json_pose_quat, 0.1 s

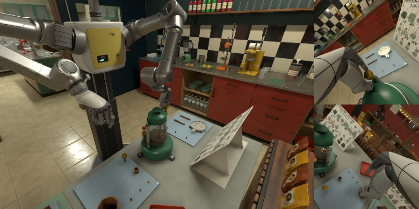R 493 -288 343, 0 0 -100, 94 35 0, 26, tips 14 22 134, 16 80 136, 7 47 80, -11 43 71. L 521 76 282, 0 0 -100, 9 -100 0, 21, tips 14 -25 134, 16 -77 136, 7 -47 80, -11 -43 71. Base. Camera 980 -506 700, -59 65 -48, 74 67 0
{"right": {"position": [0.493, -0.288, 0.343], "rotation": [0.002, -0.570, -0.821, -0.001], "gripper": 0.026, "thumb": [0.014, 0.022, 0.134], "index": [0.016, 0.080, 0.136], "middle": [0.007, 0.047, 0.080], "ring": [-0.011, 0.043, 0.071]}, "left": {"position": [0.521, 0.076, 0.282], "rotation": [0.001, -0.999, -0.047, -0.001], "gripper": 0.021, "thumb": [0.014, -0.025, 0.134], "index": [0.016, -0.077, 0.136], "middle": [0.007, -0.047, 0.080], "ring": [-0.011, -0.043, 0.071]}, "base": [0.000, 0.000, 0.000]}

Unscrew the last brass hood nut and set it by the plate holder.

{"right": {"position": [0.494, -0.287, 0.343], "gripper": 0.036, "thumb": [0.012, 0.010, 0.135], "index": [0.017, 0.095, 0.134], "middle": [0.006, 0.050, 0.088], "ring": [-0.011, 0.044, 0.076]}, "left": {"gripper": 0.020, "index": [0.016, -0.077, 0.135], "ring": [-0.011, -0.044, 0.071]}}
